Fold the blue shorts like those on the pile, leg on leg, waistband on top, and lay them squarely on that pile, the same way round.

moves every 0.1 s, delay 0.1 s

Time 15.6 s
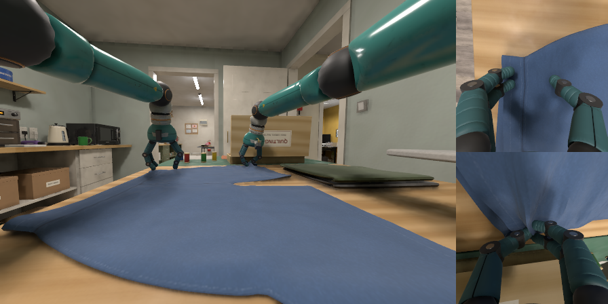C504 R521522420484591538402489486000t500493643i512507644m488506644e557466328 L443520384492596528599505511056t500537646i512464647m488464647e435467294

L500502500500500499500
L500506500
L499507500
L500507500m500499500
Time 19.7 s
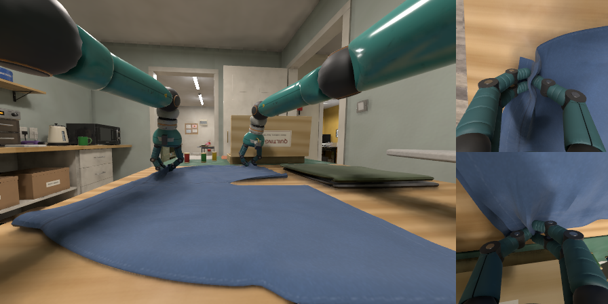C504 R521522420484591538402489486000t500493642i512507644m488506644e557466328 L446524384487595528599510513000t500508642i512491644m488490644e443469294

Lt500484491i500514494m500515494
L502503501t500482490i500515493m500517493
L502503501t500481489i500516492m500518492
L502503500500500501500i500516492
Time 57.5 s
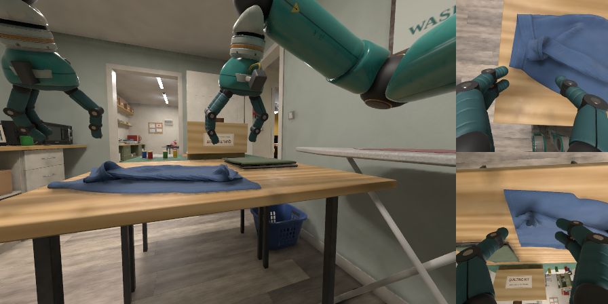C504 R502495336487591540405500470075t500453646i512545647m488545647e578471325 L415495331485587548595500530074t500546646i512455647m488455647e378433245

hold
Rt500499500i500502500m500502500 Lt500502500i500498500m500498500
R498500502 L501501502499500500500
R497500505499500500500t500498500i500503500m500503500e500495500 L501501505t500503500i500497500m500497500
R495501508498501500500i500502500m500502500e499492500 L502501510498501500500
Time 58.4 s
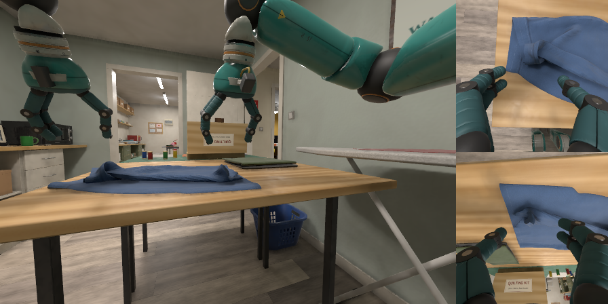C504 R498495342489593535404500471082t500450646i512549647m488549647e574466326 L416495338487589543596501528082t500550646i512451647m488451647e383432253

R485502523495502499500t500497500i500503500m500503500 L506503525496504499500t500503500i500496500m500497500
R485505523494503499500t500498500 L505506526495504499500m500498500
R484505523495503499500t500497500i500503500m500503500 L505505527495503499500t500503500i500497500m500497500
R485507523495502499500t500498500i500502500 L505507525495503499500
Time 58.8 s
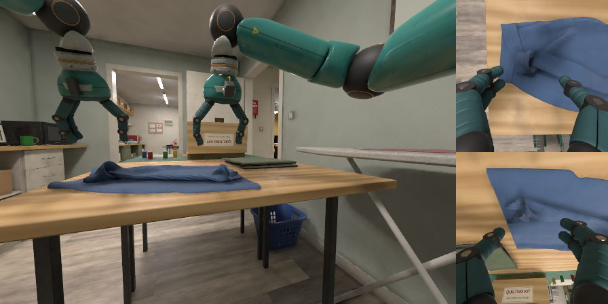C504 R492497351492596528403499475087t500447646i512551647m488551647e565466327 L419497349490592538597501522088t500553646i512448647m488448647e390435263

R485508523495502499500t500498500i500503500m500503500 L504509524496504499500t500503500i500497500m500497500
R485510523495502499500i500502500 L504511524496504500500
R485512523495502499500t500497500i500503500m500502500 L503514524495503500500t500503500i500497500m500497500
R487515522495502499500t500498500i500502500 L503517523495503499500
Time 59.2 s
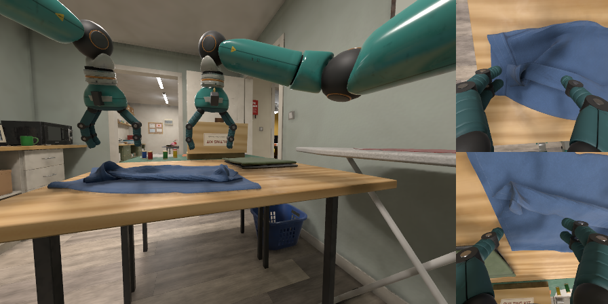C504 R485501361495598519402499478092t500445646i512554647m488554647e555468328 L421502360493595531599502517094t500556646i512445647m488445647e398441274

R488517520495502499500t500497500i500503500m500503500 L502519520496503499500t500503500i500497500m500496500
R490520517496503499500i500502500 L501521516496503500500
R492522513496503499500t500497500i500503500m500503500 L501522513496504500500t500503500i500497500m500497500
R495522508495502499500i500502500 L501522508496503499500
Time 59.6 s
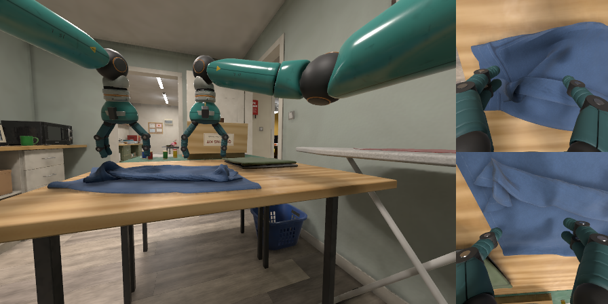C504 R480510370497599511402499482097t500442646i512557647m488557647e545470328 L422511368496597523599502511100t500559646i512442647m488441647e406450282

R498520503496501499500t500497500i500502500m500503500 L501520503496503499500t500504499i500497499m500497499
R500518500497501499500i500502500 L500517500497502500500
R501515499497502499500t500498500i500503500m500503500 L500514499498502500500t500503500i500496500m500496500
R500511498i500502500 L500511499498501500500t500502500i500497500
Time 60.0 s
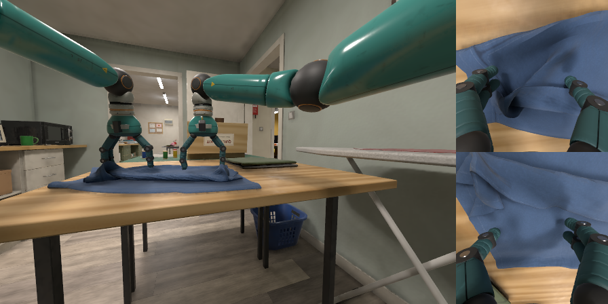C504 R480517370499600505401500484102t500440646i512559647m488559647e542474328 L422519369497598519600502508106t500562645i512439647m488439646e409455285

R500507498499500500500t500498500i500502500 L500507499t500502500i500497500
R502503498499500500500 L500503497499501500500m500499500
R502501496t500498500i500502500m500502500 L500500495t500502500m500499500
R503500492 L500499493i500499500
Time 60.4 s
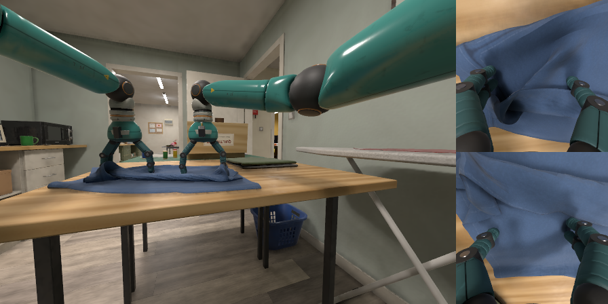C504 R480520369499600503401500485106t500438646i512561647m488560647e543475328 L422521368498599517600501506111t500564645i512436647m488436647e408456285

R504500489t500498500i500502500m500503500 L501500490500501500500t500502500i500498500m500498500
R504500488500499500500 L501500487499502500500
R505500487t500498500i500502500 L501500486499502500500t500501500i500498500m500498500e490490492
R505500486499499500500 L501500486499502500500
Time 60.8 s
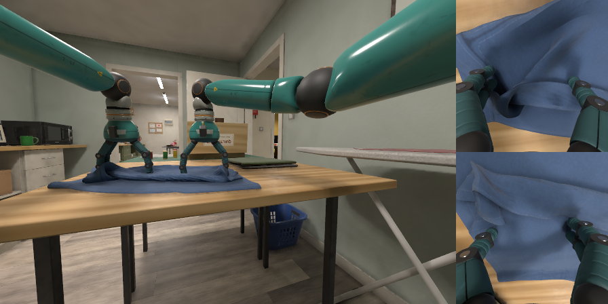C504 R481520365499600504401500484110t500436646i512563647m488563647e548476328 L422521363498599516600502504115t500567645i512435647m488435647e404453282

R505500486t500498500i500503500m500502500 L502500485499502500500t500501500i500499500m500499500
R505500485 L502499486499502499500
R505500485t500498500m500502500 L501500486t500502500i500499500m500499500
R505500486499499499500 L502500486499502500500
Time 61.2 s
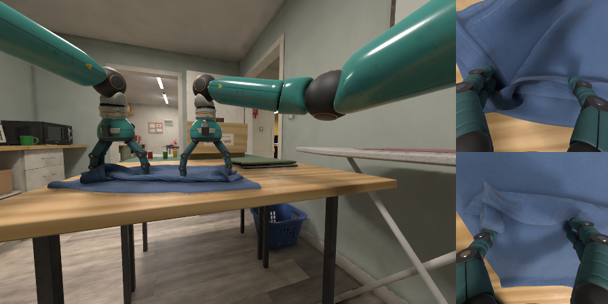C504 R484520358499600503401500484115t500433646i512566647m488565647e553477328 L423521357499599515600501501118t500568645i512433647m488433647e399450278

R505500486t500498500i500501500m500502500 L501500486i500498500m500498500
R505500486i500501500 L501500486499502500500m500499500
R505500487499500500500 L501500487499502500500
R503500492 L501500492
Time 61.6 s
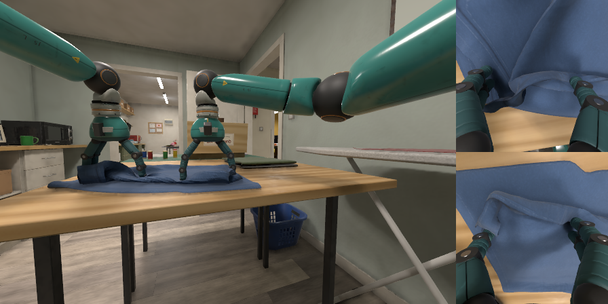C504 R486520352500600503402500483119t500431646i512567647m488567647e556478328 L424521351499599514600501499121t500569645i512431646m488431647e395448275

L501500497
hold
L500500500
hold
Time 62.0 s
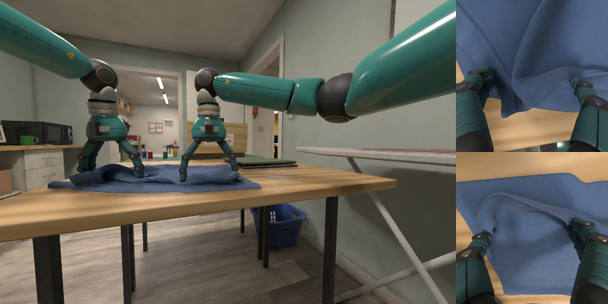C504 R486520351500600502402500483119t500431646i512567647m488567647e556478328 L424521349499599514600501498121t500569645i512431646m488431647e395448274

hold
R501500498i500501500 L501500498500501501500i500501500
R503500495t500499500m500501500 L502499496499501503500
R505500491500499500500 L502497494499501505500
R507501488i500501500 L503497492499502506500
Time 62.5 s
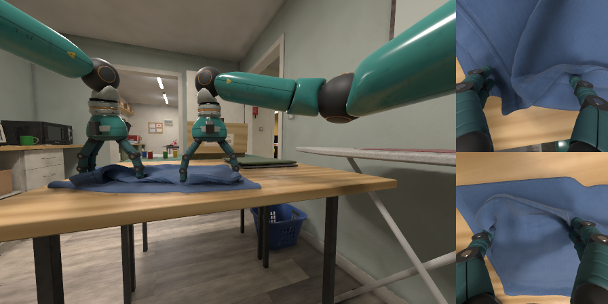C504 R488520349500600502402500482121t500430646i512568647m488568647e558478328 L424520348495599513600506497121t500569645i512432647m488431647e395446274

R507501487 L504497491498502507500
R508501487m500501500e512495499 L503498492498501506500
R508501486499500500500e512494499 L503499489499501504500
R508500486499499500500t500499500 L502499486
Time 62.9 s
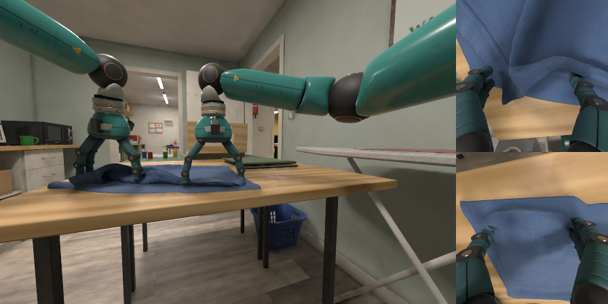C504 R491520343500600502402500482123t500430646i512569647m488569647e563478328 L426520343487599511599514494121t500569645i512432647m488431647e397444274

R507501485 L502499484
R507500486t500499500i500501500m500501500 L503500484
R507500486 L503500484
R507499486i500501500 L503500484
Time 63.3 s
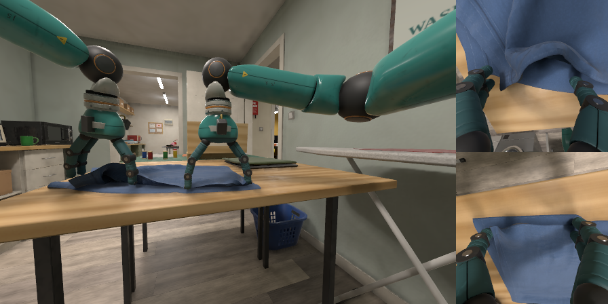C504 R494521337500600502402500481125t500429645i512570647m488571647e567478327 L427519336487598511599514494121t500569645i512432647m488431647e393442270

R508499486499499500500e511493498 L503500484
R508498485t500499500i500501500e511487498 L503500484
R507497486e508486499 L503499484
R505496486m500501500e509474498 L502497485
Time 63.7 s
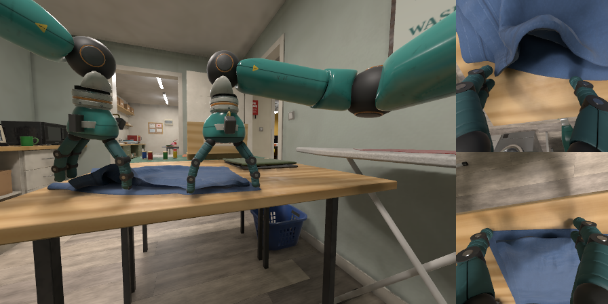C504 R498520329500600501402500480126t500428645i512571646m488571647e571474327 L428519328487598511599514494121t500569645i512432647m488431647e390440267

R505492489e507456496 L501493487
R504488491t500499500i500501500m500501500e506453494 L502489489e497492492
R504488492499499500500e504469494 L501489490e498492493
R502485495m500501500e501481496 L500485493
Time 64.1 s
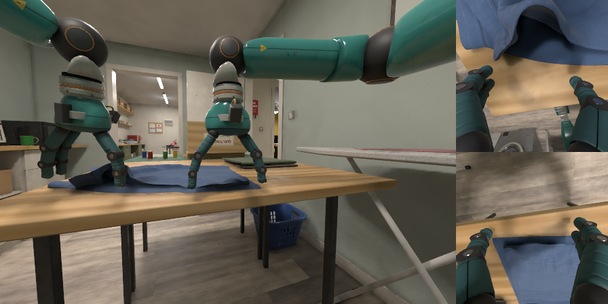C504 R499516326500600501402500479126t500427645i512572646m488572647e574457324 L428515324487598512599514494121t500569645i512432647m488431647e389437263

R501486496e499490498 L500489493
R501485497t500499500e500492498 L500489495
R500488498 L500492497
R500492499 L500495497
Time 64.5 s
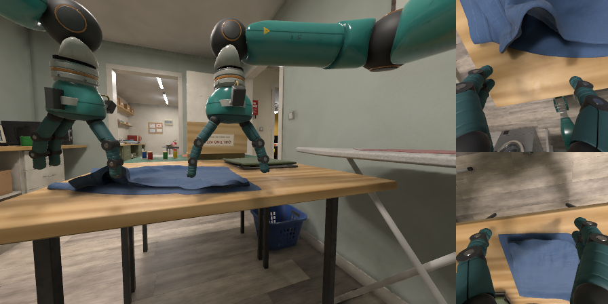C504 R500510324500600500402500479126t500426645i512573646m488573647e575453323 L428511322487598511599514494121t500569645i512432647m488431647e388435261

R500495500500499500500 L500497499
hold
hold
hold
L499500500501500500500t500498501i500502501m500502501
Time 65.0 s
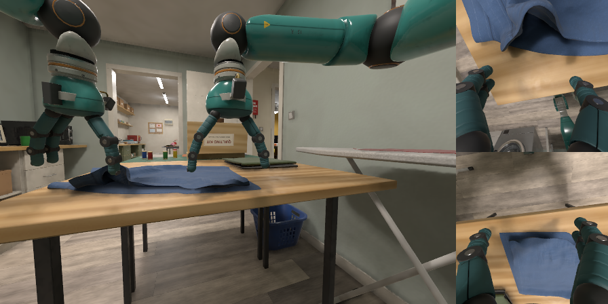C504 R500509324500600500403500478126t500425645i512573646m488573647e575453323 L428510321487598511599514494121t500569645i512432647m488431647e388435260

L498500501502499500500t500491503i500507502m500506502
L497501501503499499500t500495500i500505500m500505500
L497502502503498499500m500503499
L495502502504497500500i500502499m500502499
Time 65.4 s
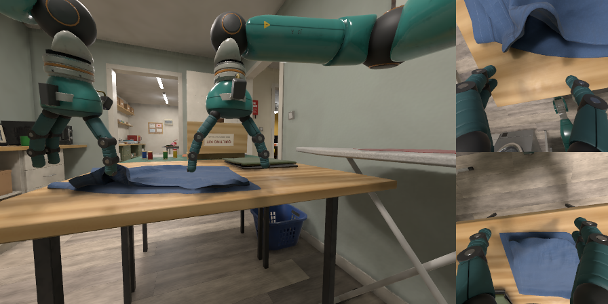C504 R500509324500600500403500478126t500425645i512573646m488573647e575453323 L427510322487598515599513496109t500563646i512438647m488437647e386435259

L494502502506497500500t500499499i500503499m500503499
L493503503508497499500t500498500i500504500m500504500
L492504504508496499500t500496500i500504500m500504500
L492504504508496499500t500496500i500505500m500505500
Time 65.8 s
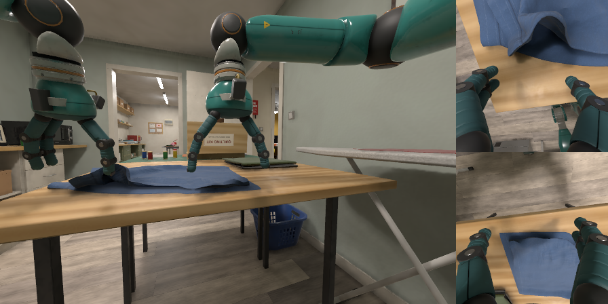C504 R500509324500600500403500478126t500425645i512573646m488573647e575453323 L424512324487596524599513503104t500562645i512441647m488440647e383436256

R500500500 L492504504508496499500t500492500i500505500m500505500
L492504505509496500500t500497500i500505500m500505500
L493504505509496500500t500494500i500505500m500505500
L494504505509496499500t500499500i500505500m500505500
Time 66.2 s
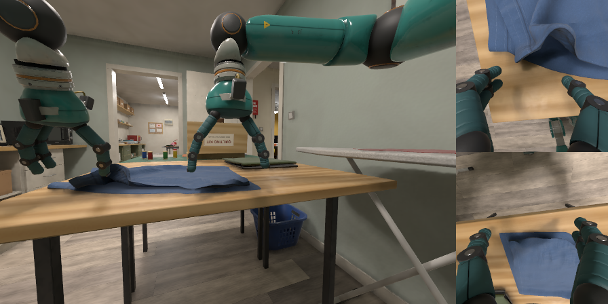C504 R500509324500600500403500478126t500425645i512573646m488573647e575453323 L421513326486592536599511511093t500556646i512447647m488446647e380438253

L495505506509496499500t500494500i500505500m500505500
L495505506508495499500i500505500m500505500
L495505506508495499500t500493500i500505500m500505500
L496505506509496499500t500493500i500505500m500505500
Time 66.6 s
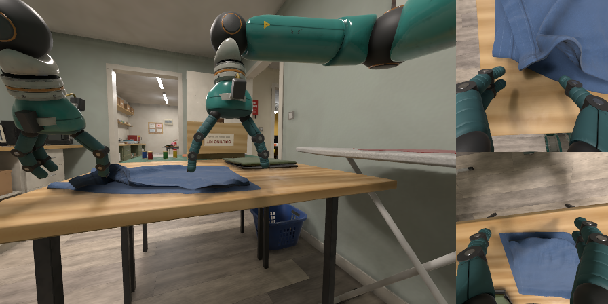C504 R500509324500600500403500478126t500425645i512573646m488573647e575453323 L419515329485587546598507519082t500551645i512452647m488451647e378440251

L496506507509496500500i500505500m500505500e498504500
L496506507508496500500t500494500i500505500m500505500e499503501
L497505507508496499500i500505500m500505500e499506502
L497505506508496499500t500494500i500505500m500505500e499506502
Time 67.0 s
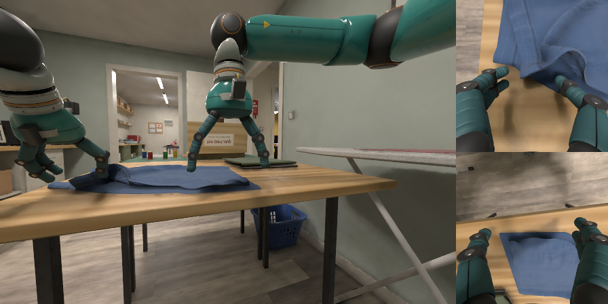C504 R500509324500600500403500478126t500425645i512573646m488573647e574453323 L417518332482581556597504525069t500544646i512458647m488457647e377442252

L498505506507497500500i500505500m500505500
L499504505505498500500t500495500i500505500m500505500
L499502504504498499500t500495500i500505500m500505500
L499502502503498500500t500495500i500505500m500505500
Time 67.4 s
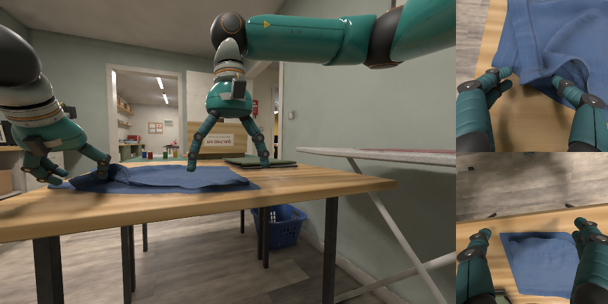C504 R500509324500600500403500478126t500425645i512573646m488573647e575453323 L416519335480576562596501529059t500538646i512463647m488462647e377444253

L499502501502499500500t500499500i500501500m500501500
L500501501t500493499i500506499m500506499
Lt500498500i500502500m500503500
Lt500494499i500504499m500504499
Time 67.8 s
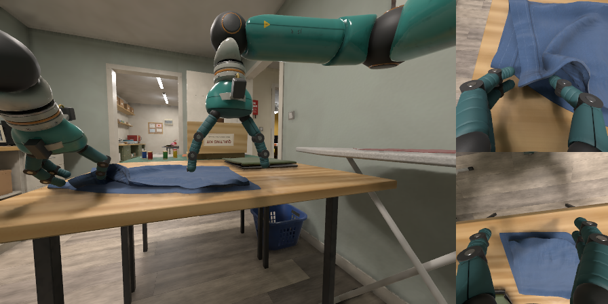C504 R500509324500600500403500478126t500425645i512573646m488573647e575453323 L416519335480575563595500530049t500533645i512468646m488467646e377445253

Lt500501500i500499500m500500501
hold
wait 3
L500500500500502502500t500498501i500502501m500503500
L500500500499504504500t500497500i500502500m500503499
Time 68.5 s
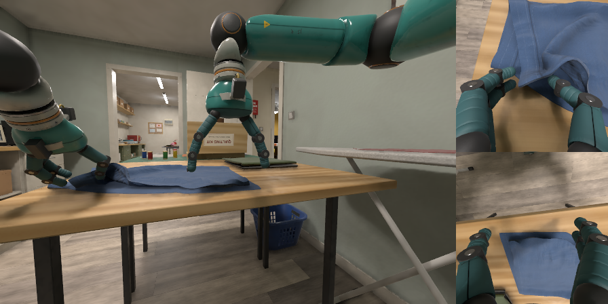C504 R500509324500600500403500478126t500425645i512573646m488573647e575453323 L416519335480574564596501529049t500533645i512467646m488467647e377445253

L500500501498506506500t500487498i500510499m500511498
L500500501498508507500t500495500i500505500m500506500
L500500501498510508500t500496500i500504500
L499500500497510508500t500497501i500504501m500503501
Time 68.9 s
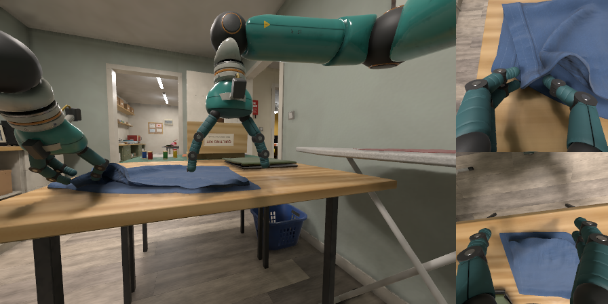C504 R500509324500600500403500478126t500425645i512573646m488573647e575453323 L416519335480574564598513515035t500526645i512473646m488474647e377444253

L499500500497510508500m500504500
L500500501497510508500t500496500i500504500m500505500
L500500501498509508500t500496500i500505500m500505500
L500500501498509509500t500491497i500507498m500507498
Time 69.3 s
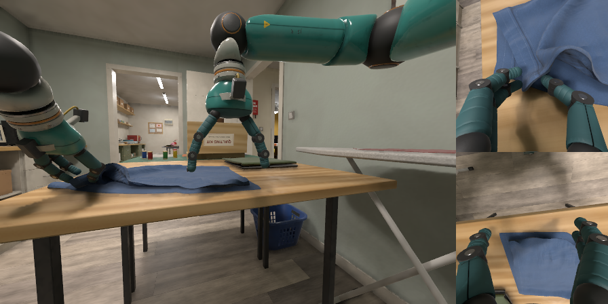C504 R500509324500600500403500478126t500425645i512573646m488573647e575453323 L416520336480574564597524502027t500522645i512478647m488479647e378443253

L500500501497510509500t500480493i500516495m500515495e504494502
L500499501497510508500t500496500i500505500m500505500
L500499500497509508500t500500502
L500500500498509508500t500503504i500499503m500499503
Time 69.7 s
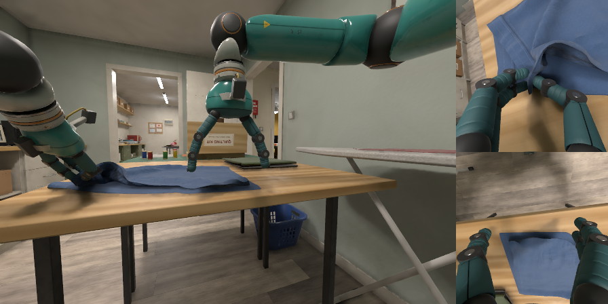C504 R500509324500600500403500478126t500425645i512573646m488573647e575453323 L416519336480575563592536487009t500512643i512486645m488487646e379441254

L500500501498510508500i500502501m500503501
L500500501497510508500t500497501i500504500
L499500501498507507500t500496500i500505500m500505500
L500500501499505504500t500495500i500505500m500505500
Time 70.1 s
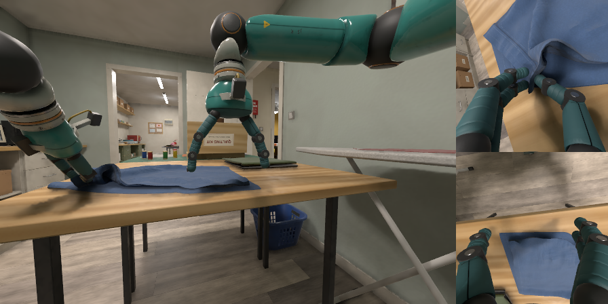C504 R500509324500600500403500478126t500425645i512573646m488573647e575453323 L416519336480574564585546473005t500511645i512489646m488489647e380440254

L500500500499502502500t500495500i500505500m500505500
Lt500495500i500505500m500506500
L500500500500500500500t500495500i500505500m500506500
Lt500494500i500506500m500507500
Lt500498499i500507499m500507499
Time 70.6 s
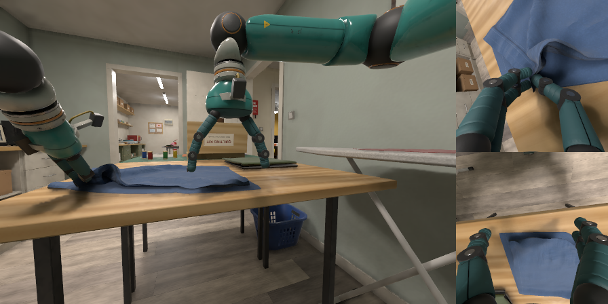C504 R500509324500600500403500478126t500425645i512573646m488573647e575453323 L416519336480574564583547471000t500508647i512493648m488493649e380440254

Lt500493497i500505498m500507497
Lt500481490i500515493m500516492
Lt500470483i500522488m500523487
Lt500467479i500525486m500526485
hold
L499500500500500501500
L497499500
L495498499499501502500
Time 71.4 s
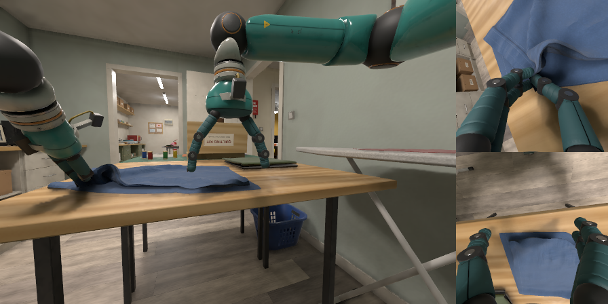C504 R500509324500600500403500478126t500425645i512573646m488573647e575453323 L415519336479574564583548471000t500506646i512495647m488495648e380440254

L492498499498502504500
L490498499498502505500
L489497499498502505500
L489497499498503505500
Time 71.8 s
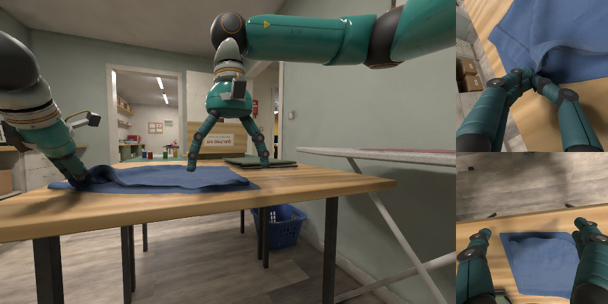C504 R500509324500600500403500478126t500425645i512573646m488573647e575453323 L412518336477575562579552468000t500506646i512495647m488495648e379439252

L488498498498503506500e495502494
L488499498498502506500e495504495
L489500498498502505500
L489500498498502505500
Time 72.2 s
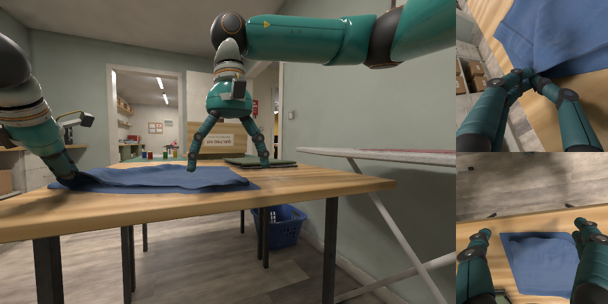C504 R500509324500600500403500478126t500425645i512573646m488573647e575453323 L407517335473574561574557463000t500506646i512495647m488495648e378439250

L490499498498502505500
L492500499499502504500
L495500499
L497500499500500501500
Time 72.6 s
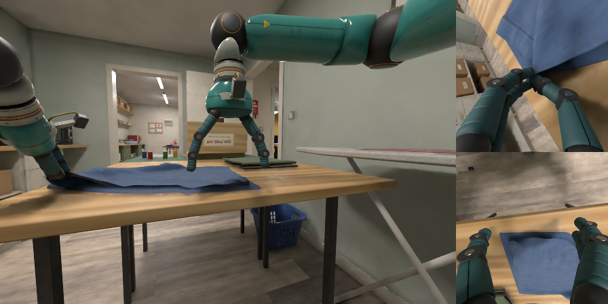C504 R500508324500600500403500478126t500425645i512573646m488573647e575453323 L403517335470574560569561460000t500506646i512495647m488495648e377439249

L499500500
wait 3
Lt500474484i500519489m500521488
Lt500490493i500506495m500508494
Lt500505498i500494499m500494498
Lt500509500i500491500m500491499
